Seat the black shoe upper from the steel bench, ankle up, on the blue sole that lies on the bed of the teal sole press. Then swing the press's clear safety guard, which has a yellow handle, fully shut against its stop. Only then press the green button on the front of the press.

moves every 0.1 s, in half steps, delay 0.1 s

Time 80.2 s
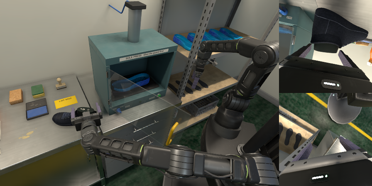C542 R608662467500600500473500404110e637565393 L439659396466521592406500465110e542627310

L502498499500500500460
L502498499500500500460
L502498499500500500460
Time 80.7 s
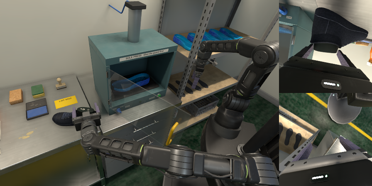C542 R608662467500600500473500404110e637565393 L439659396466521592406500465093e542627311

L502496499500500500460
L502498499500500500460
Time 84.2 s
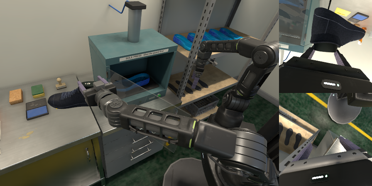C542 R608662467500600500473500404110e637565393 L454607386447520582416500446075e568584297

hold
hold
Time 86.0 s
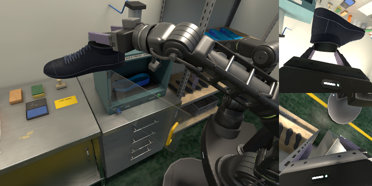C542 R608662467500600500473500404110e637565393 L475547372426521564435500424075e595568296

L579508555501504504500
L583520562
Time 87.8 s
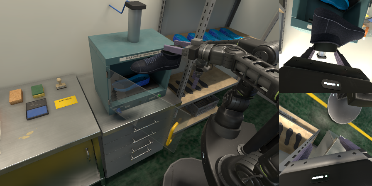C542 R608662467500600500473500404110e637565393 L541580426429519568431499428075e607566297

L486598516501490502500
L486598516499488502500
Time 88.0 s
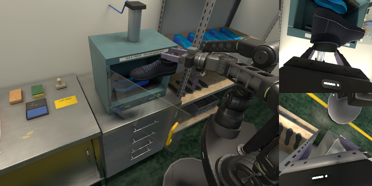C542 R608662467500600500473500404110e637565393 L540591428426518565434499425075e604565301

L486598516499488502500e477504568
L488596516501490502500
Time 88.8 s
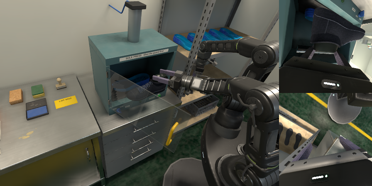C542 R608662467500600500473500404110e637565393 L535627435419518555444499417075e595569326

L503494497499500502500
hold
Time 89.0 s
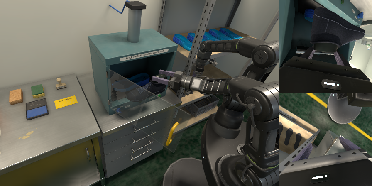C542 R608662467500600500473500404110e637565393 L534627435418518555445500417075e595569326

L501496498
L497496505
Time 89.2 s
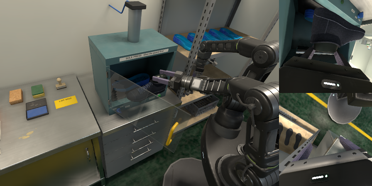C542 R608662467500600500473500404110e637565393 L535627435418518555444499417075e595569326

L490496515
L482498534
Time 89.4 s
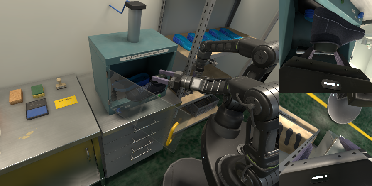C542 R608662467500600500473500404110e637565393 L534627435418518555444499417075e594570327

L472500549
L465502563
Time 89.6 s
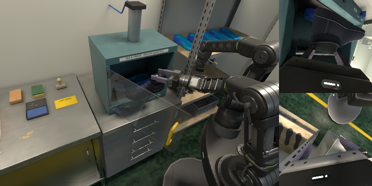C542 R608662467500600500473500404110e637565393 L532627439418518555444499417075e593571330

L461502571
L462500573
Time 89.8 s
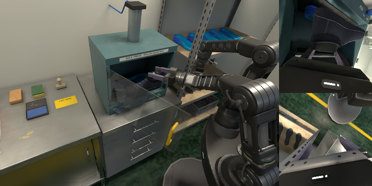C542 R608662467500600500473500404110e637565393 L529628444418518555444499417075e591574336

L460500573
L460500573
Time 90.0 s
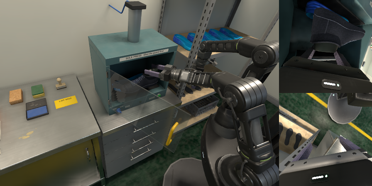C542 R608662467500600500473500404110e637565393 L523629455418518555444499417075e588578343

L461502571499500502500
L463502564
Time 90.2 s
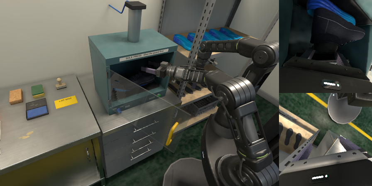C542 R608662467500600500473500404110e637565393 L518630463418518555444499417075e586583349

L470504556
L479510539
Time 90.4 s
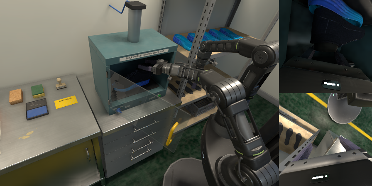C542 R608662467500600500473500404110e637565393 L514631471418518554445499417075e585589356

L489516522501500502500
L496520507
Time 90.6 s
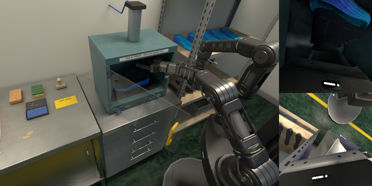C542 R608662467500600500473500404110e637565393 L511632476418518554445499417075e584594360

L498522501500500500500
L501520496
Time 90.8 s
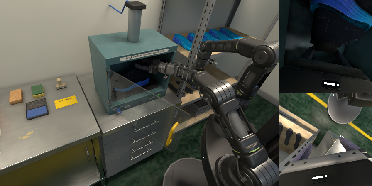C542 R608662467500600500473500404110e637565393 L510635478418518554445500417075e584596362

L501518496
L501510496
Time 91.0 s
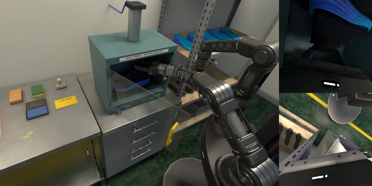C542 R608662467500600500473500404110e637565393 L510638478418519554445500417075e583597362

L501504498
L501500498
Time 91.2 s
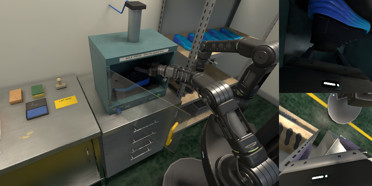C542 R608662467500600500473500404110e637565393 L510640477418519554445500417075e583598363

hold
hold
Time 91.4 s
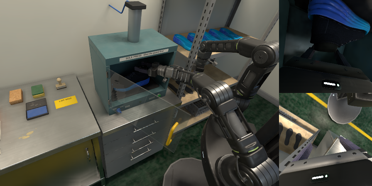C542 R608662467500600500473500404110e637565393 L510640477418519554445500417075e583598363

L501498498502500499521
hold
hold
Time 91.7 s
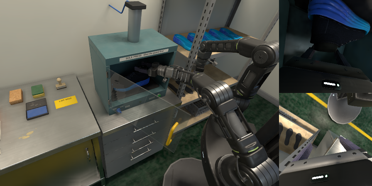C542 R608662467500600500473500404110e637565393 L510640477418519554445500417075e583598363

hold
hold
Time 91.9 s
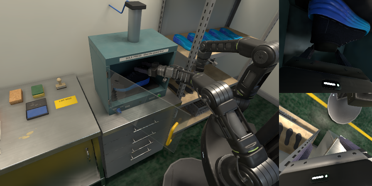C542 R608662467500600500473500404110e637565393 L510640477418519554445501417084e583598363

hold
L501496498
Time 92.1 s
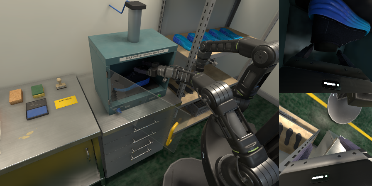C542 R608662467500600500473500404110e637565393 L510640477418519554445501417096e583598363

L501490496
L504482491
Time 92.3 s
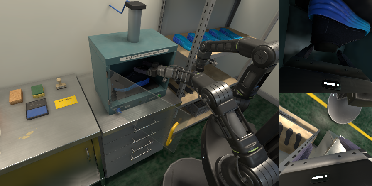C542 R608662467500600500473500404110e637565393 L510640477418519554445501417096e583598363

L508476483
L514474467
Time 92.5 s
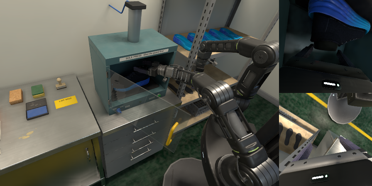C542 R608662467500600500473500404110e637565393 L510638477418519554445501417096e583597362

L520476445
L527482422
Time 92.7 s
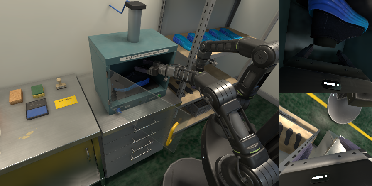C542 R608662467500600500473500404110e637565393 L512636474418519554445501417096e584593359

L533490408
L537488405498500499500
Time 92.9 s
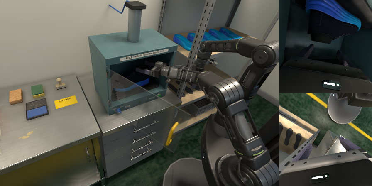C542 R608662467500600500473500404110e637565393 L514634468418519554445501417096e584587352

L536478412495500495500
L537462422493500489500
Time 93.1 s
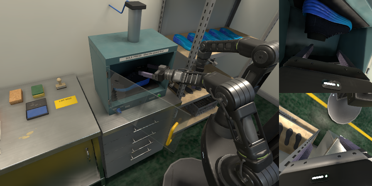C542 R608662467500600500473500404110e637565393 L518633456419519555444500417096e586580344

L539444436488500487500
L540430450483500482460
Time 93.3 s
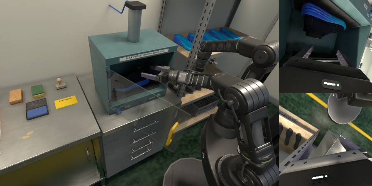C542 R608662467500600500473500404110e637565393 L522629447419523555444500417096e588575335

L542418457482500478460
L543412461482500478460
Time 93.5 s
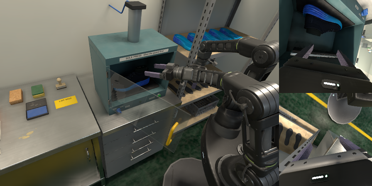C542 R608662467500600500473500404110e636565393 L526622441421531553444498417096e592570327

L546410463480502479500
L546410465480502479460
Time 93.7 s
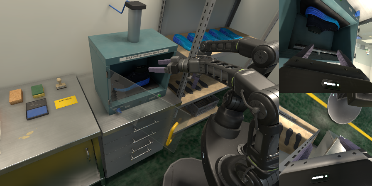C542 R608662467500600500473500404110e637565393 L531612437424541550444497417094e595568321

L546412463479502477465
L545416461481504476500
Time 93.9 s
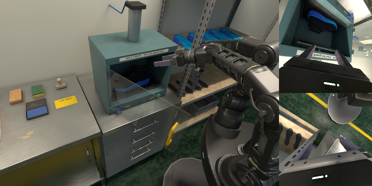C542 R608662467500600500473500404110e637565393 L535603433428550548443495418076e597567317

L542420457482504478500
L537436446485506483500
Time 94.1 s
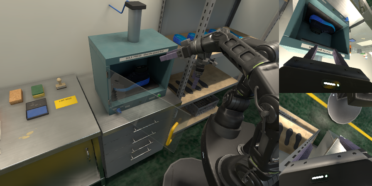C542 R608662467500600500473500404110e637565393 L540594429433560544441495419058e598567316

L530458434489510489500
L519480418492514492500
